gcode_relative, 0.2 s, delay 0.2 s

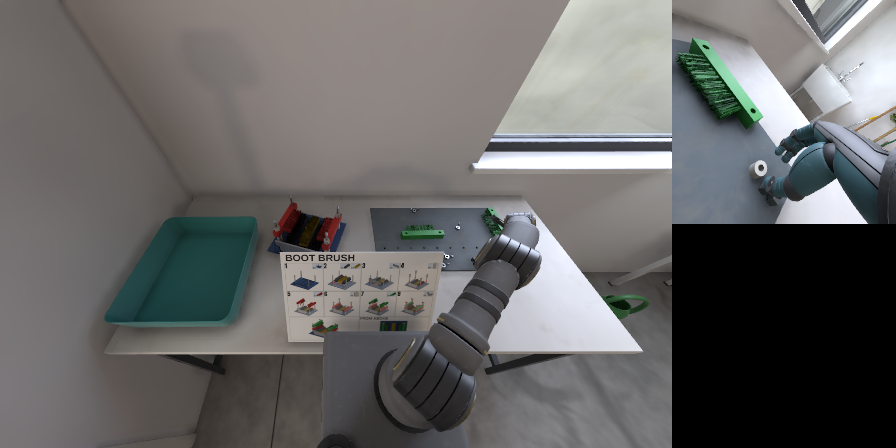R 474 -488 56, -1 0 -100, 17 -99 0, 29, tips 13 19 104, 20 60 105, 6 60 105. Base. Head 0 50. Camera 17 157 749, 64 0 -77, 0 -100 0

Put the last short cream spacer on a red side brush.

G91 G1 X1.9 Y-0.1 Z-4.2 A0.0 B0.0 C0.0 S29.4
